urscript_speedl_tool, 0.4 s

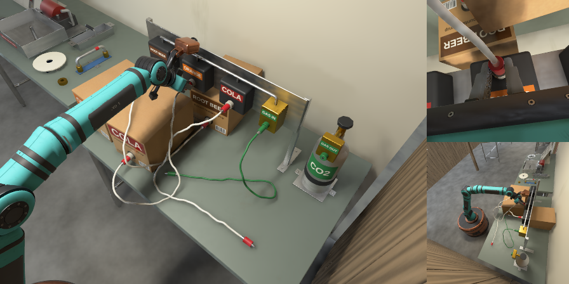R -98 776 913, 44 72 53, -77 0 64, 21. Base. Camera 1800, 1 78 63, 100 -1 0

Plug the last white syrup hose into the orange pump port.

speedl(in_tool([0.008, 0.000, -0.007, 0.00, 0.00, 0.00]), a=5)
rq_move(255)
set_base([0.001, 0.000, 0.000])
